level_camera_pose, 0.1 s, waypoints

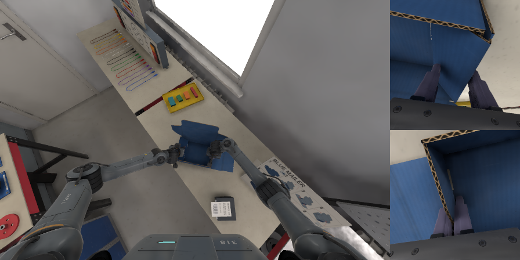R 122 950 160, -2 100 -8, -97 0 23, 7. L -105 898 219, 11 88 45, -97 1 22, 49. Base. Head 0 69. Camera 966, 0 93 36, 100 0 0
R530738290498600492403500523007 L474725305511588545403501522049 B500500500 E500500

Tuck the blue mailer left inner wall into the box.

R531739290498599488403500524000 L473728305512588545403501524027
